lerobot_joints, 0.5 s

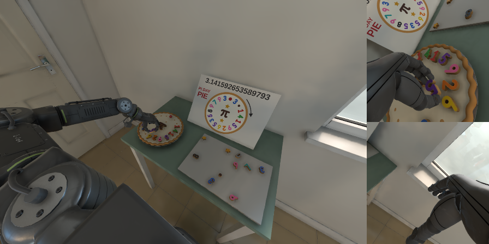R joints 140 67 -126 109 87 -66 41, 521 -317 328, 0 0 -100, 100 0 0, 81, tips 13 -10 103, 18 89 104, 3 90 105, -11 90 102, -24 88 86. L joints 98 98 -117 104 109 -41 -42, 407 445 87, 0 0 -100, -82 57 0, 27, tips 13 -19 104, 20 -58 105, 5 -59 106, -8 -35 50, -18 -34 45. Torso joints 713. Base. Camera 120 47 587, 60 41 -69, 57 -82 0
{"right_j1.pos": 140.2, "right_j2.pos": 66.6, "right_j3.pos": -126.3, "right_j4.pos": 108.8, "right_j5.pos": 87.1, "right_j6.pos": -65.5, "right_j7.pos": 41.2, "right_grip.pos": 100, "right_thumb_x.pos": 12.5, "right_thumb_y.pos": -10.4, "right_thumb_z.pos": 103.3, "right_index_x.pos": 17.7, "right_index_y.pos": 89.0, "right_index_z.pos": 104.3, "right_middle_x.pos": 3.3, "right_middle_y.pos": 89.6, "right_middle_z.pos": 105.3, "right_ring_x.pos": -10.5, "right_ring_y.pos": 89.9, "right_ring_z.pos": 102.2, "right_little_x.pos": -23.7, "right_little_y.pos": 87.8, "right_little_z.pos": 85.8, "left_j1.pos": 97.8, "left_j2.pos": 98.0, "left_j3.pos": -116.7, "left_j4.pos": 104.3, "left_j5.pos": 109.1, "left_j6.pos": -40.6, "left_j7.pos": -41.7, "left_grip.pos": 33, "left_thumb_x.pos": 12.8, "left_thumb_y.pos": -19.1, "left_thumb_z.pos": 104.4, "left_index_x.pos": 19.7, "left_index_y.pos": -58.3, "left_index_z.pos": 105.3, "left_middle_x.pos": 4.9, "left_middle_y.pos": -58.6, "left_middle_z.pos": 105.6, "left_ring_x.pos": -8.4, "left_ring_y.pos": -35.0, "left_ring_z.pos": 50.0, "left_little_x.pos": -18.2, "left_little_y.pos": -34.0, "left_little_z.pos": 45.1, "t1.pos": 712.6, "forward.pos": 0.0, "left.pos": 0.0, "turn_left.pos": 0.0}

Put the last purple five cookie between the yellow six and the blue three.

{"right_j1.pos": 140.2, "right_j2.pos": 66.6, "right_j3.pos": -126.3, "right_j4.pos": 108.8, "right_j5.pos": 87.1, "right_j6.pos": -65.5, "right_j7.pos": 41.2, "right_grip.pos": 100, "right_thumb_x.pos": 12.5, "right_thumb_y.pos": -10.3, "right_thumb_z.pos": 103.3, "right_index_x.pos": 17.8, "right_index_y.pos": 89.0, "right_index_z.pos": 104.3, "right_middle_x.pos": 3.3, "right_middle_y.pos": 89.6, "right_middle_z.pos": 105.3, "right_ring_x.pos": -10.6, "right_ring_y.pos": 89.9, "right_ring_z.pos": 102.2, "right_little_x.pos": -23.7, "right_little_y.pos": 87.8, "right_little_z.pos": 85.8, "left_j1.pos": 99.0, "left_j2.pos": 101.4, "left_j3.pos": -119.2, "left_j4.pos": 100.7, "left_j5.pos": 107.3, "left_j6.pos": -37.8, "left_j7.pos": -38.2, "left_grip.pos": 15, "left_thumb_x.pos": 13.6, "left_thumb_y.pos": -24.6, "left_thumb_z.pos": 103.4, "left_index_x.pos": 19.1, "left_index_y.pos": -55.0, "left_index_z.pos": 104.6, "left_middle_x.pos": 5.0, "left_middle_y.pos": -55.8, "left_middle_z.pos": 104.6, "left_ring_x.pos": -8.4, "left_ring_y.pos": -35.1, "left_ring_z.pos": 49.9, "left_little_x.pos": -17.9, "left_little_y.pos": -33.5, "left_little_z.pos": 45.4, "t1.pos": 712.7, "forward.pos": -0.1, "left.pos": 0.1, "turn_left.pos": 0.0}
